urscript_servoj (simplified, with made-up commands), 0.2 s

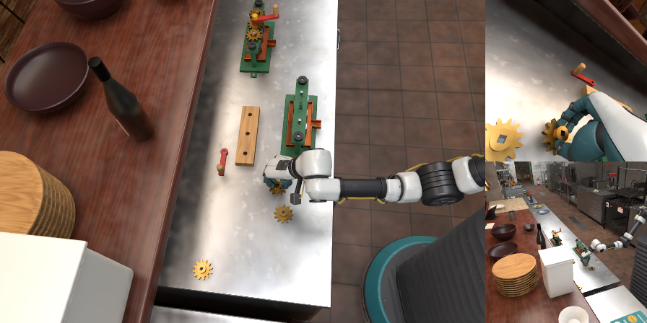R joints 35 3 66 -14 -67 27, 625 -299 26, 0 0 -100, 90 -44 0, 16, tips 15 30 124, 24 61 125, 7 60 125, -10 40 62, -21 40 56. Torso joints 410. Base. Camera 641 140 1078, 8 -45 -89, -99 4 -11
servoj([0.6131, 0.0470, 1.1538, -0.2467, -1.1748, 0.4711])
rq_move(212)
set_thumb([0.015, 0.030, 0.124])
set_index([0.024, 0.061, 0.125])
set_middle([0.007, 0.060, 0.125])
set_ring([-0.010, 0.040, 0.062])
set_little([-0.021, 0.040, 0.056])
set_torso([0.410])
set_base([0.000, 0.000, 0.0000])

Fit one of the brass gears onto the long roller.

servoj([0.6136, 0.0469, 1.1530, -0.2471, -1.1748, 0.4710])
rq_move(252)
set_thumb([0.017, 0.046, 0.119])
set_index([0.022, 0.053, 0.122])
set_middle([0.006, 0.053, 0.122])
set_ring([-0.010, 0.040, 0.059])
set_little([-0.021, 0.040, 0.054])
set_base([0.000, 0.000, 0.0002])
